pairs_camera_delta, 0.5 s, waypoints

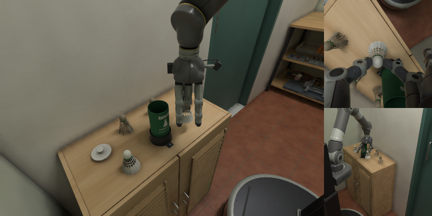R 89 -24 607, 5 76 65, -3 65 -76, 20, tips 0 -24 175, 30 103 173, 0 20 177, -30 103 173. Camera 515, -6 -76 -65

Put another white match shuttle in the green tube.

position x=-27 y=-72 z=-75 rotation rx=-0.1 ry=+0.1 rz=-0.2 grip=-15 thumb thumb_x=+0 thumb_y=+8 thumb_z=-3 index index_x=+0 index_y=-3 index_z=+2 middle middle_x=+0 middle_y=-13 middle_z=-5 ring ring_x=+0 ring_y=-3 ring_z=+2
